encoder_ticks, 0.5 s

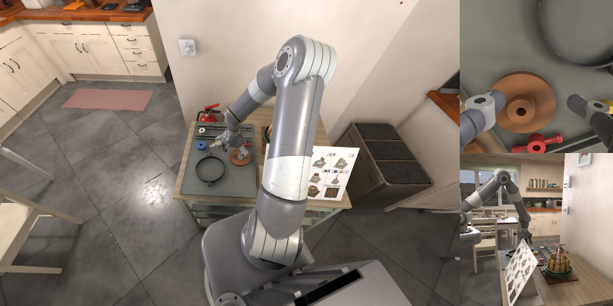R joints 34 41 29 116 -45 36 -28, 536 -76 112, 2 1 -100, 78 62 2, 71, tips 0 -48 176, 30 123 159, 0 46 178, -30 124 157. Torso joints 828. Base. Camera 8 132 907, 55 -20 -81, -34 -94 0
2436,2511,2376,3368,1541,2457,1726,71,0,-48,176,30,123,159,0,46,178,-30,124,157,828,0,0,2048

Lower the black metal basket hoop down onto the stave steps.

2228,2562,2329,3358,1516,2414,1935,89,0,-58,176,30,125,156,0,55,178,-30,124,157,829,0,0,2048
